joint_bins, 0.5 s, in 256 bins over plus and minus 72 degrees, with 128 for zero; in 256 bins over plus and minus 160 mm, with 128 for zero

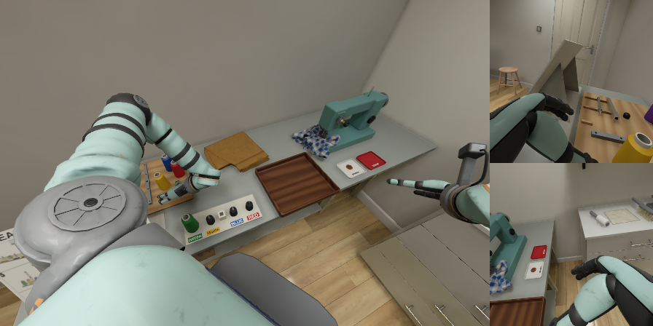R joints 74 71 -67 132 -158 94 -46, 470 -168 340, 45 59 -67, 49 -79 -36, 81, tips 13 -10 103, 18 89 104, 3 90 105. L joints 71 70 -124 112 -140 116 41, 206 490 132, 4 81 -59, 100 -5 0, 70, tips 13 3 105, 18 -80 106, 3 -80 105. Torso joints 335. Base. Head 32 47. Camera 82 43 683, 55 36 -76, 53 -85 -2

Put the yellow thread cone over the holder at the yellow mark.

128 128 128 128 128 128 128 255 128 128 128 128 128 128 128 128 128 129 137 122 108 123 115 111 225 128 128 128 128 128 128 128 128 128 128 128 128 128 128 128
